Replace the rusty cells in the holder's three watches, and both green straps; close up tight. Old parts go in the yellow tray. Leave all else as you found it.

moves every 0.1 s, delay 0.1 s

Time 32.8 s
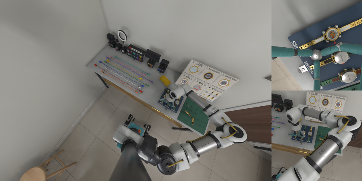C568 R578734307500600500599500490021t500484667i515509667m485509667e628635239

R499506499500505500500t500508495i488493493m512493493
Rt500505498i492496496m507496496
Rt500502499i497498499m503498499
Rt500499500i501500500m499500500
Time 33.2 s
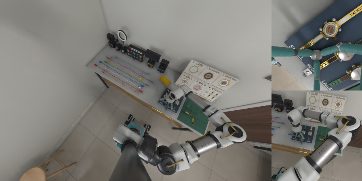C568 R578736306500600500599500485021t500484667i515509668m485509667e628635239

Ri501501500m499501500
Rt500498500i502501500m498501500
Rt500497500i503502500m497502500
Rt500496500i503502500m497502500
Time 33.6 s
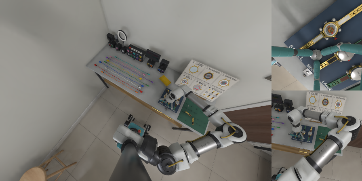C568 R578736306500600500599500486025t500482667i516509668m483510668e628635239

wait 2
R499499499i501500500
Rm498501500
hold
Rm497502501
Rm498501501
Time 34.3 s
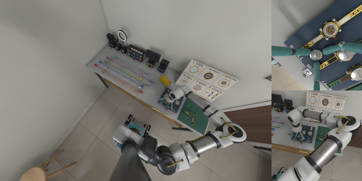C568 R578736306500600500599500486031t500479667i520511668m480511667e628635239

Rm499501501
R499496501t500504501i495498500m504498501
R499490502
R499485510t500504501i495498500m504497500
R499483520t500501500i500500499m501499499
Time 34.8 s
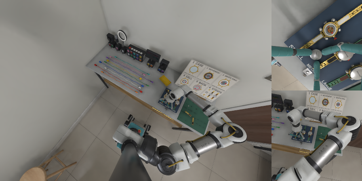C568 R578734307500600500599500486023t500483668i515509668m484509668e628634239

R500485529t500505498i495496497m506497497
R500489534t500502500i498498500m502499500
R501493533t500504498i496497498m504498498
R500496528t500509495i490495495m510494495
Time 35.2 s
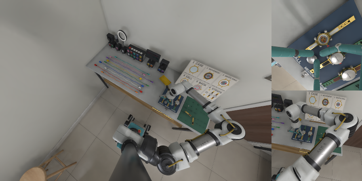C568 R578730316500600499599500486015t500486667i512506666m487507667e625634246

R500498519t500499501i501501501m500500501
R499499510t500496503
hold
hold
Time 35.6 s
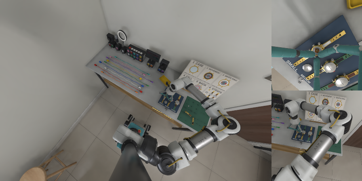C568 R579730322500600500599500486014t500486667i512507667m489507667e623634249

hold
R499501499
R499503499
R499507499
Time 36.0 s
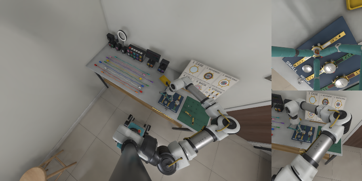C568 R579730322500600500599500486016t500486667i513507667m488507667e623634249

R499510500
R499511500
R499509500
R499505500
